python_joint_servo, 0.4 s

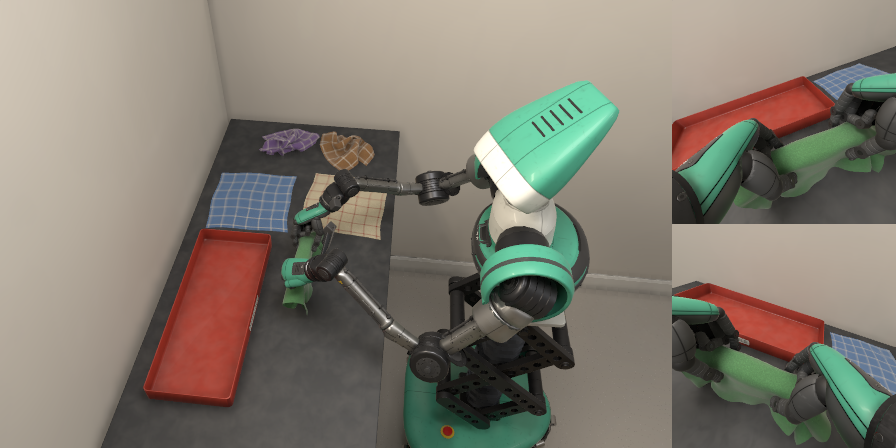R joints 41 19 -30 100 31 -77 44, 575 -46 960, 0 41 -91, 100 0 0, 17, tips 15 24 124, 15 69 126, 6 45 63, -10 43 56, -22 42 51. L joints 38 12 -21 100 26 -82 36, 576 55 960, -1 -41 -91, -100 0 1, 18, tips 15 -25 124, 14 -70 125, 6 -45 63, -10 -43 56, -22 -42 51. Torso joints 276. Base. Camera 352 1015 2229, 9 -67 -74, -99 -12 0
right.servo_j([0.723, 0.333, -0.519, 1.744, 0.550, -1.349, 0.771])
right.gripper.move(0.017)
right.move_thumb(0.015, 0.024, 0.124)
right.move_index(0.015, 0.069, 0.126)
right.move_middle(0.006, 0.045, 0.063)
right.move_ring(-0.010, 0.043, 0.056)
right.move_little(-0.022, 0.042, 0.051)
left.servo_j([0.659, 0.205, -0.374, 1.737, 0.454, -1.427, 0.631])
left.gripper.move(0.018)
left.move_thumb(0.015, -0.025, 0.124)
left.move_index(0.014, -0.070, 0.125)
left.move_middle(0.006, -0.045, 0.063)
left.move_ring(-0.010, -0.043, 0.056)
left.move_little(-0.022, -0.042, 0.051)
torso.move(0.276)
base.move(0.000, 0.000, 0.000)

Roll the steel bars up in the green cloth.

right.servo_j([0.676, 0.353, -0.519, 1.805, 0.538, -1.352, 0.790])
right.gripper.move(0.003)
right.move_thumb(0.019, 0.061, 0.110)
right.move_index(0.021, 0.033, 0.110)
right.move_ring(-0.010, 0.044, 0.055)
right.move_little(-0.021, 0.041, 0.052)
left.servo_j([0.607, 0.220, -0.374, 1.798, 0.446, -1.431, 0.645])
left.gripper.move(0.003)
left.move_thumb(0.019, -0.061, 0.110)
left.move_index(0.021, -0.033, 0.110)
left.move_ring(-0.011, -0.043, 0.056)
